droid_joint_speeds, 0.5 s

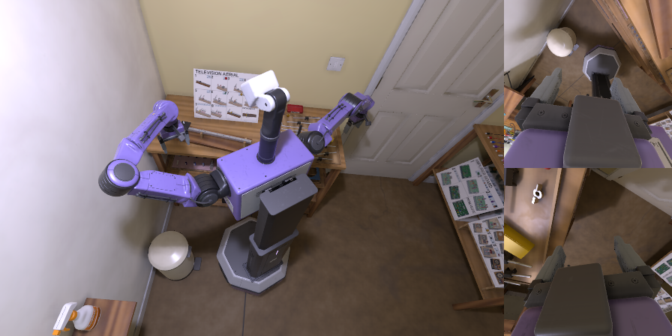R joints 132 70 -39 48 16 -65 -57, 226 -804 61, 0 0 -100, 1 -100 0, 94. L joints 170 53 27 126 -24 -95 74, 380 251 323, 0 0 -100, 0 -100 0, 94. Torso joints 784. Base. Camera -383 360 1233, 46 -32 -83, -50 -86 6

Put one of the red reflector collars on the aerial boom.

[0.01, 0.01, -0.01, -0.01, 0.00, 0.00, -0.01, 0.00, -0.01, -0.01, 0.01, -0.01, 0.01, 0.01, 0.00, 0.00, 0.000, 0.052, 0.003, 0.268]
